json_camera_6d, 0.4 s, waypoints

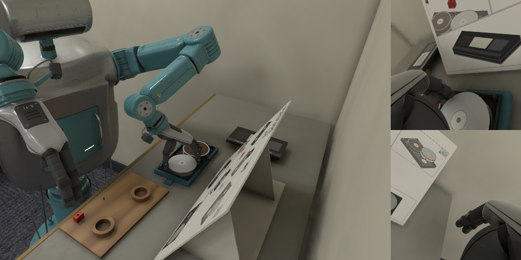R -232 81 481, -5 85 53, 70 40 -59, 96, tips 15 -12 123, 21 106 124, 4 106 125. L -42 101 857, 1 89 46, -94 16 -30, 79, tips 16 -2 124, 21 -98 125, 4 -94 125. Base. Camera 1416, 5 -85 -53
{"right": {"position": [-0.232, 0.081, 0.481], "rotation": [0.710, -0.343, 0.615, 0.702, 0.404, -0.586], "gripper": 0.096, "thumb": [0.015, -0.012, 0.123], "index": [0.021, 0.106, 0.124], "middle": [0.004, 0.106, 0.125]}, "left": {"position": [-0.042, 0.101, 0.857], "rotation": [0.343, 0.432, -0.834, -0.939, 0.164, -0.302], "gripper": 0.079, "thumb": [0.016, -0.002, 0.124], "index": [0.021, -0.098, 0.125], "middle": [0.004, -0.094, 0.125]}, "base": [0.000, 0.000, 0.000]}

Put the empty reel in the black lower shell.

{"right": {"position": [-0.232, 0.081, 0.481], "rotation": [0.710, -0.343, 0.615, 0.702, 0.404, -0.586], "gripper": 0.096, "thumb": [0.015, -0.012, 0.123], "index": [0.021, 0.106, 0.124], "middle": [0.004, 0.106, 0.125]}, "left": {"position": [-0.042, 0.099, 0.858], "rotation": [0.333, 0.435, -0.836, -0.943, 0.157, -0.294], "gripper": 0.086, "thumb": [0.015, 0.001, 0.124], "index": [0.021, -0.102, 0.125], "middle": [0.004, -0.098, 0.125]}, "base": [0.000, 0.000, 0.000]}
